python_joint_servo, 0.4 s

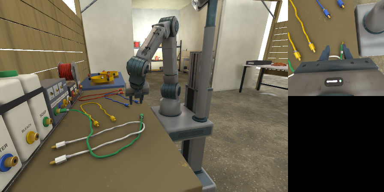R joints -49 5 -3 121 -21 77 145, 322 157 104, 0 -51 -86, -100 1 0, 42. Torso joints 410. Base. Camera 410 800 350, -19 -93 -32, -98 21 -3
arm.servo_j([-0.853, 0.093, -0.054, 2.116, -0.369, 1.347, 2.534])
arm.gripper.move(0.042)
torso.move(0.410)
base.move(0.000, 0.000, 0.000)

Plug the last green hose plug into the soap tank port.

arm.servo_j([-0.863, 0.131, -0.049, 2.161, -0.285, 1.314, 2.692])
